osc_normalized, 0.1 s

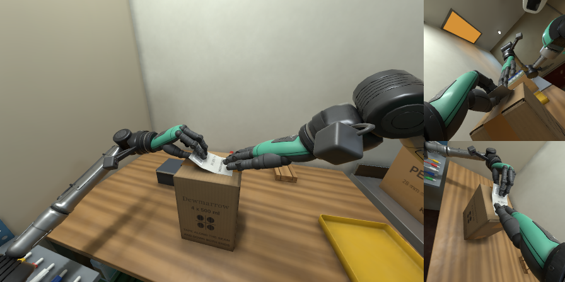R 408 -97 226, 4 3 -100, 74 66 5, 29, tips 56 104 74, 27 143 97, 5 153 102, -17 145 97, -40 122 85. L 500 38 254, -8 -84 -53, 15 52 -84, 0, tips 15 -42 124, 24 -54 125, 5 -54 124, -10 -43 56, -22 -42 51. Base. Head 1 13. Camera 174 3 438, 92 2 -40, 2 -100 0

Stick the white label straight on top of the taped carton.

[-0.001, 0.001, -0.035, 0.000, 0.000, 0.000, 0.38, 0.000, 0.000, 0.000, 0.000, 0.000, 0.000, 0.000, 0.000, 0.000, 0.000, 0.000, 0.000, 0.000, 0.000, 0.000, 0.000, 0.000, 0.000, 0.000, 0.000, 0.000, 1.00, 0.000, 0.000, 0.000, 0.000, 0.000, 0.000, 0.000, 0.000, 0.000, 0.000, 0.000, 0.000, 0.000, 0.000, 0.000, 0.000, 0.000, 0.000, 0.000, 0.000]
